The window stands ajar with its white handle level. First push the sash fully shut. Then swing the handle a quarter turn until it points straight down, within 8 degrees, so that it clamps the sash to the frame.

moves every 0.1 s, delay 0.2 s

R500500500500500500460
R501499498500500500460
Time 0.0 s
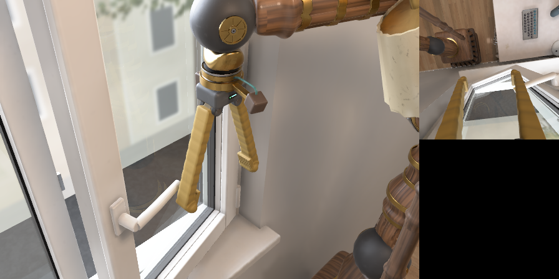C536 R505638394500600500427500431140

R502499496500500500460
R503498492500498502500
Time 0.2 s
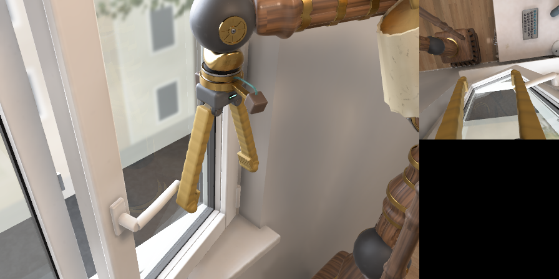C536 R505638394500600500427500432140

R504497487499496504500
R502496483499494506460
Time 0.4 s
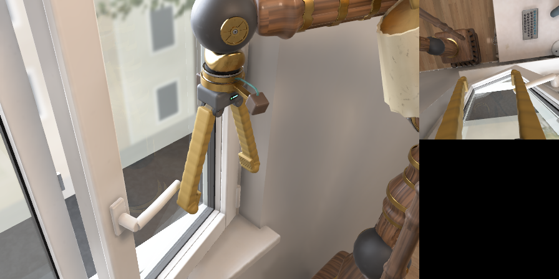C536 R505637393500600500427500431139

R497495482499492508460
R493495481499491510460
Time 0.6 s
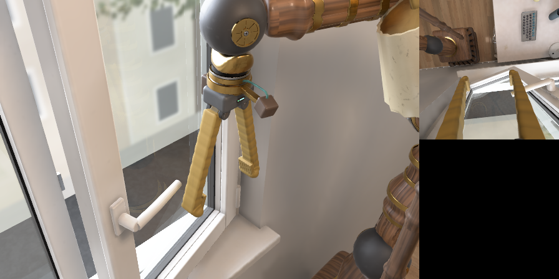C536 R506637389496600500430497429125

R490495481498490510460
R487495482498490510460
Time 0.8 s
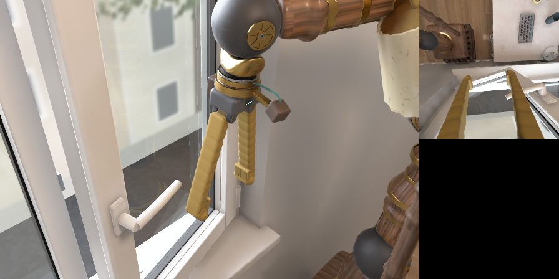C536 R505636385489599499435493424107

R484494483498491509460
R483495484499493508460
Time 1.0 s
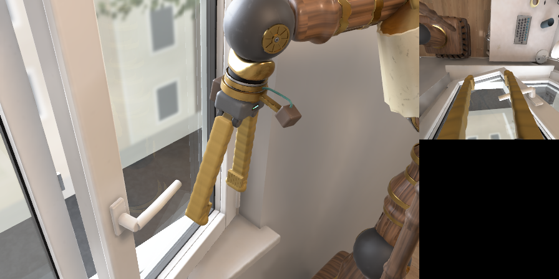C536 R502635381482598497442487420094

R483497487499495505460
R487498491499497503460
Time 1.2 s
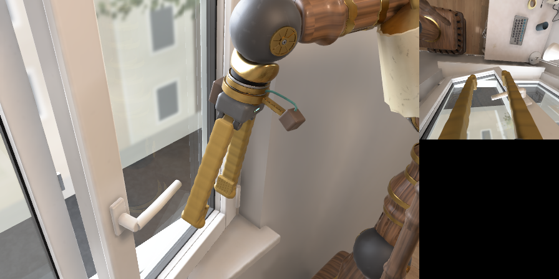C536 R499633377476597495448483416078

R492498495499499502460
R496499497499500501460
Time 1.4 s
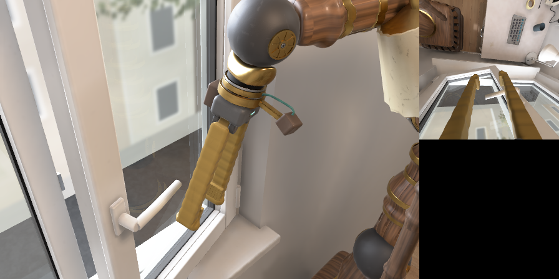C536 R495633375474596494451482415060

R498500499500500500460
R500500500500500500463
